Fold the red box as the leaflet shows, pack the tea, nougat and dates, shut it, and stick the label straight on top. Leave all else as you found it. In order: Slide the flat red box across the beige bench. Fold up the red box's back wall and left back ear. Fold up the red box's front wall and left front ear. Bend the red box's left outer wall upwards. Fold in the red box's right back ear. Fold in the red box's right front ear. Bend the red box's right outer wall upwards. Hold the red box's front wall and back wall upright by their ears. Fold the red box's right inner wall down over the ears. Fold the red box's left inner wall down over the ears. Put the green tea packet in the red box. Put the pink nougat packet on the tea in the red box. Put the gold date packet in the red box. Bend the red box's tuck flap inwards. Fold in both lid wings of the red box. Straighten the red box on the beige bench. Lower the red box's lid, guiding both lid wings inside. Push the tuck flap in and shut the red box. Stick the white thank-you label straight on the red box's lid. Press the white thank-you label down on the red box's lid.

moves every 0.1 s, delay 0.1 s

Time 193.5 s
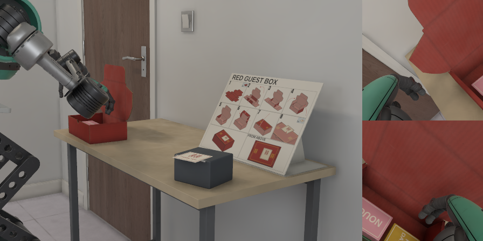C510 R423572686500600501585500552066t516506625i524587625m506587625r490540566l479540559e433547596 L389564738500600500410500456079t515500624i524406625m507406625r490460566l479461559e289546715

hold
hold
R500479500500499499500t499505500i500494500m500494500 L505501494500510498500t500494500i500506500m500506500
R500457500501498499500t499510500i500489500m500489500 L509502487500520496500t500488500i500511500m500511500
R500447499501497499500t500511500i500488500m500488500 L511503485499524496500t500487500i500512500m500512500
R500448499501497500500t500510500i500488500m500488500 L511503485499524496500t500488500i500512500m500512500
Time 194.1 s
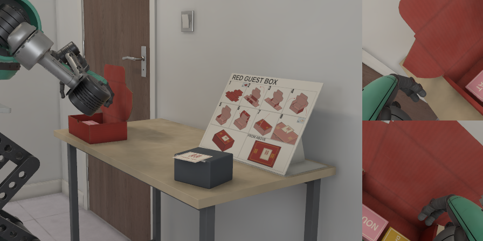C510 R423564686501600501584499554056t515510625i524582625m506582625r490540566l479540559e434545599 L391564736502600499405502469068t515495624i524412625m506412625r490460566l479461559e288546715

R500448500501497500500t500509500i500495500m500495500e511478518 L512503485499525495500t500489500i500512500m500512500
R500448500501498499500t500503500i500496500m500496500e522461515 L512503485499525495500t500490500i500511500m500510500
R500448500501498499500t500504500e528447511 L512503485499524495500t500497500i500505500m500505500
R504449501501497499500t500503499i499497499m500497499e526443506 L511503485499524495500t500498500i500503500m500503500
R514454505501496499500t501508498i499495499m500496499r500500498l500500498e522446499 L511503485499524496500t500501500m500501500
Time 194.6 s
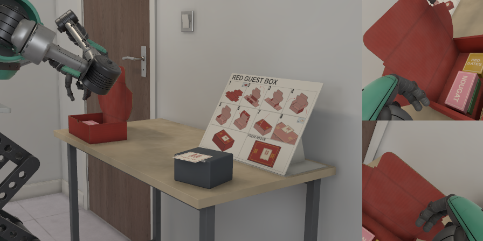C510 R423533686502600504581496558033t515522625i524570625m506570625r490540566l479540559e445523607 L398566727510599494402511519035t515479624i524429625m506429625r490460566l479461559e293545718

R525460509502496499500t500501500i500500501m500500501r499500500l500499500e519449491 L512503486500524496500t501495499i500504499m500503499r500500499l500500499
R537474513502497500500i500502501m500501501r500500501e515458484 L512503486500524496500t501500500i500501500m499500500r500500501l500500501
R544487516502497500500m500502500r500500501e509475485 L512503485499524495500t500496500i500501500m500502500r500500499l500499500
R548495518502497499500e504491490 L512503486499524495500t500500501i500498501m500499501r500500501l500500501
R549499519502497499500e502498495 L511504487499523496500i500499500
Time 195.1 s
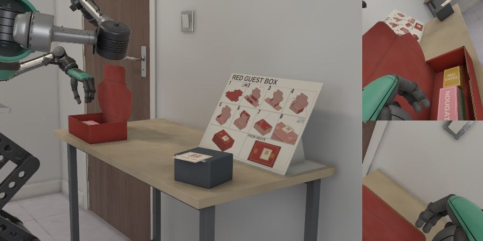C510 R438519692503600506578494562030t515524624i523570626m506569626r490540566l479539559e452505602 L404568720513598489419517555031t515477624i524431625m506431625r490460566l479461560e302547720

R549501519502498499500 L507502492500515498500i500499500m500499500
R548501518502498499500
R542501516502498498500e498504506 L500499499
R534501513502498498500
R520502508501499499500
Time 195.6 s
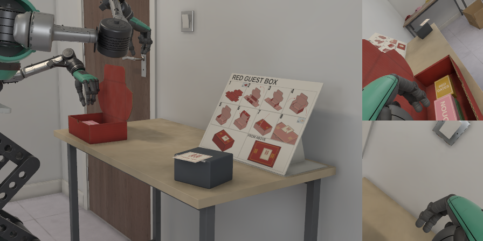C510 R462518702504600509575491566031t515524625i523570626m506570625r490540566l479539559e452504603 L407569716514598485434520572032t515477625i524430625m506430625r490460566l478461560e310548721

hold
hold
hold
hold
hold
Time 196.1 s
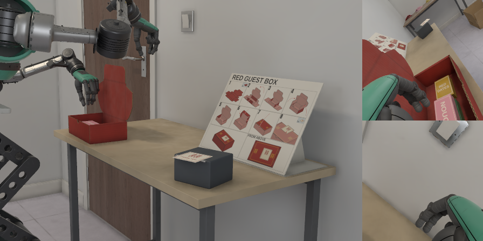C510 R467518704504599510574490566031t515524625i523570626m506570625r490540566l479539559e451505604 L407569716514598485434521572032t515477625i524430625m506430625r490460566l478461560e310548721

B498502499
B494508497
B487517494
B480525492
B475531490
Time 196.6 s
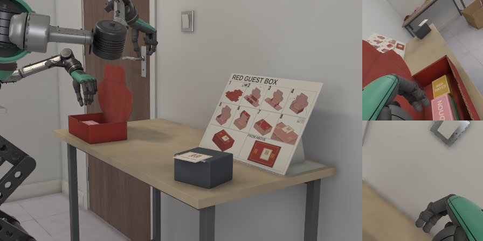C510 R462519704504599510575490565031t515524625i523570626m506570625r490540566l479539559e443505604 L402569717513598485435520573032t515477625i524430625m506430625r490460566l478461560e304548723

R496498501 B472535488
B471537487
B472536487
B475532489
B479527491
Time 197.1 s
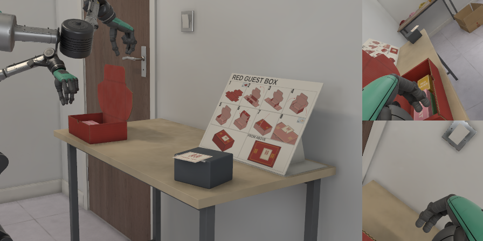C510 R442518706505599510578490562031t515524625i523570626m506570625r490540566l479539559e420505606 L382568721513598484438521576032t515477625i524430625m506430625r490460566l478461560e286548732

B484520493
L502500499500500500500 B491511496
hold
L503500499
hold
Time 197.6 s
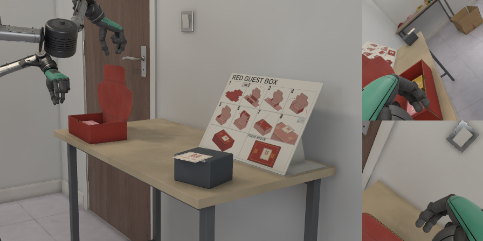C510 R436518706506599509579490561031t515524625i523570626m506570625r490540566l479539559e413505607 L377568722513598484439521576032t515477625i524430625m506430625r490460566l478461560e280548734

hold
hold
hold
hold
hold
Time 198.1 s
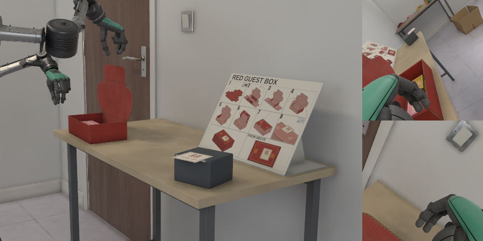C510 R436518706505599510579490561031t515524625i523570626m506570625r490540566l479539559e413505607 L377568722513598484439521576032t515477625i524430625m506430625r490460566l478461560e280548734

hold
hold
L511504497
L524509493
L531512491
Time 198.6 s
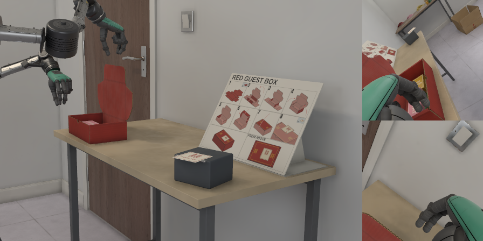C510 R436518706505599510579490561031t515524625i523570626m506570625r490540566l479539559e413505607 L382570721513598484439521576032t515477625i524430625m506430625r490460566l478461560e285549733

L531513491
L528511492
L522509494
L512504496
L504501499
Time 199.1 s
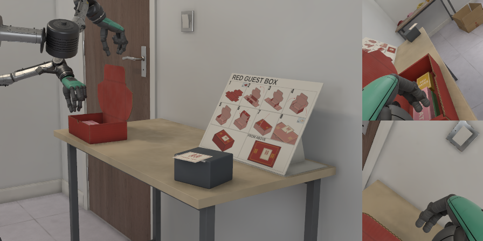C510 R437519706505599510579490561031t515524625i523570626m506570625r490540566l479539559e413505607 L395576717513598484439521577032t515477625i524430625m506430625r490460566l479461560e297550730

hold
hold
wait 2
R500519501t500506500i500494500m500495500 L500513500t500493499i500505500m500505500
R501537501500500499500 L500525500
R501536501t500506500i500493500m500495500 L500522499t500494500i500506500m500505500
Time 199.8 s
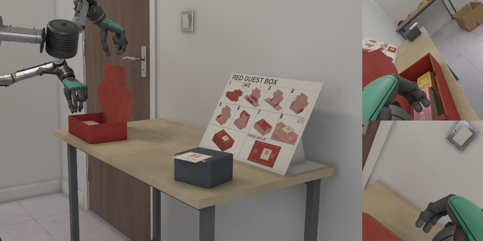C510 R437521706505599510579490561028t515525625i523569626m506569625r490540566l479539559e413506607 L395578718513598484439521576029t515475625i524431626m506431625r490460566l479461560e297551730

R501521501t500505500i500493500m500495500 L500510499t500496500i500506500m500505500
R500510501t500504500i500493500m500495500 L499503500t500497500i500506500m500505500
R500505500t500505500i500493499m500495500 L499501500t500496500i500506500m500505500
R500503500t500505500i500493499m500495500 Lt500496500i500506500m500505500
Rt500505500i500494500m500495500 L500501500t500496500i500506500m500505500
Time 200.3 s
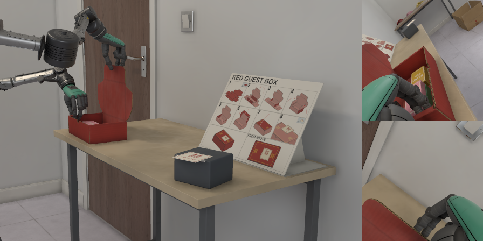C510 R437533707506599510579489561010t515534625i523557626m506560625r490540566l479539559e412512605 L395584717513598484439521577012t515468624i524441626m506440625r490460566l479461560e296552729

Rt500505500i500495500m500495500 L500502500t499495500i500503500m500500499
R499500500501500499500t499500500i500500499m500495500 Lt500495499i499504499m500503499r500500499l500500499
R495501497504500494500i500500499m500495500 L500502501t501486495i498508497m499507497r500500497l500500498
R490503494507500488500t500508498i499494499m500498499 L500502500t503478490i497513494m499512494l501500497
R487505493508500485500t502518493i498489497m499495496r500500497l500501498 Lt503477490i497514494m499513494r500500497
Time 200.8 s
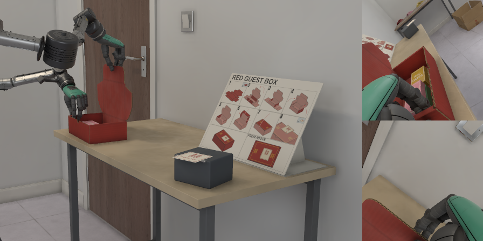C510 R436533706510599512578485560002t515536625i524554625m506553625r490540566l479539559e413513603 L395584717513598484439521576006t515464624i524444626m506442625r490460565l478461559e296552729

R487508493509500485500t503526489i496485494m499491494l501500497e500511479 Lt503476490i496514494m499513494r500500497l501499497
R488510493509500485500t503526489i495484493m499490494r500500497l501501497 Lr500500497
R488513493509500484500m500492496r500500497l501501498 Lr500500497l501500498
R489515493510500483500r500500497l500500498 Lr500500497l500500498
R489518493510500483500r500500497l500500498
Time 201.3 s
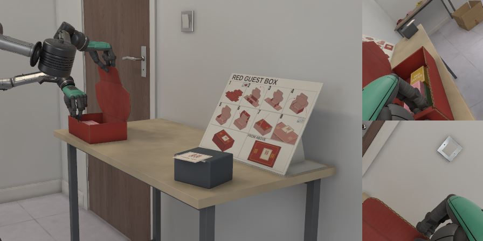C510 R431534703537589529570453554000t515540624i522553626m506552624r490540562l479540556e412520593 L395584717513598484439521577004t514463624i523445626m505443625r490460561l479460555e296552728

R490520494509500483500t504522490i498482492m498489494r500500497l500500498 L501501501r500499497l500500498
R492523495509500483500t503523489i498483493m498490494r500501497l500501498
R493525497509500483500e492518491 Ll500499498
R494526498509500483500
R496525498509500483500m498489495r500501498l500501498 Lr499499499
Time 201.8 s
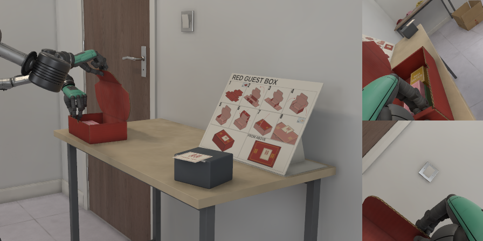C510 R426539699562565544550424542000t515543623i524555627m507554624r490540558l479540553e409529586 L395584717513598484439521577004t514463624i523445626m505443625r490459557l479460552e296552728

R496522498508499485500
R498516500505499491500
R500510501501500497500t503524489i497483493r499502499 Lr500498499l500499500
hold
hold
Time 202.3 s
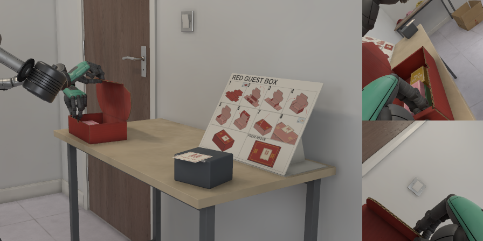C510 R424545698573544552532410531000t515541624i525554627m506553624r490542556l478541551e405535584 L395584717513598484439521577004t514463624i523445626m505443625r490457556l478459551e296552728

Rm500492496
hold
R499507501t501516494i496491497m500495498
R495515496499500500500t500503499i499498499m499499499
R492521494498500501500t500499500i500501500m499500500
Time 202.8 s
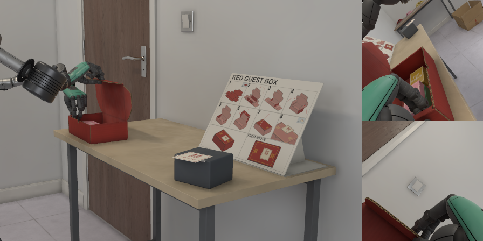C510 R424545698574544552532410531000t516540624i526554627m506553624r490543556l478542551e405535584 L395584717513598484439521577004t514463624i523445626m505443625r490457556l478458551e296552728

R496520496495500506500t500499500i500501500m499500500e499501498
R501516499493500510500t499500499i500500499m500500499
R503513501491500513500t499501499i500500499m500499499
R504513502490501515500t499497499i499507499m500504499r500498502l500499502
R505512503491501515500t499492498i499513498m500510499r500499504l500499503
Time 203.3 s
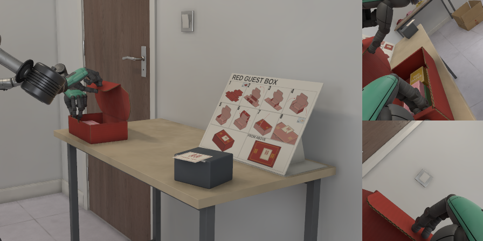C510 R421552696568555549541417537013t516532626i527560627m506560625r490543556l478542551e405536583 L395584717513598484439521577004t514463624i523445626m505443625r490457556l478458551e296552728

R505510503492500512500t499489498i497514497m500513499r500497505l501497504
R505508502494500509500t500493500i497509497m501511500r500499506l501499505
R504506502496500506500i498501500m501506500
Rt500501501i500497501m501501500r500501503l500500503
Rt500501500i500496501m500498500r500500502
